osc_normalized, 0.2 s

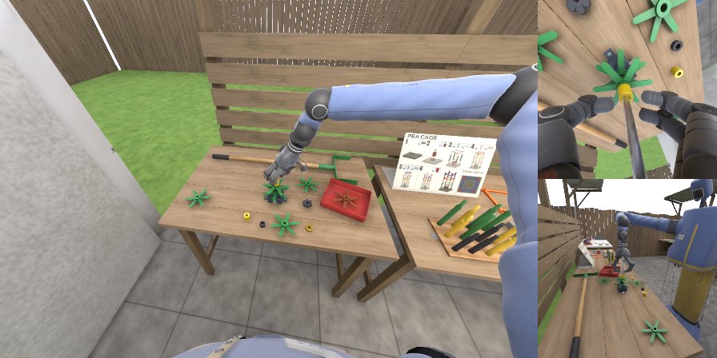R 718 -26 146, 11 33 -94, -71 69 16, 37, tips 0 -30 159, 15 29 160, -15 29 160. Base. Head 1 43. Camera 139 -4 684, 73 2 -69, 2 -100 0

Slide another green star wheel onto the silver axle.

[0.036, 0.066, 0.132, 0.000, -0.003, 0.014, 0.50, 0.000, 0.000, 0.000, 0.000, 0.000, 0.000, 0.000, 0.000, 0.000, 0.000, 0.000, 0.000, 0.000, 0.000]
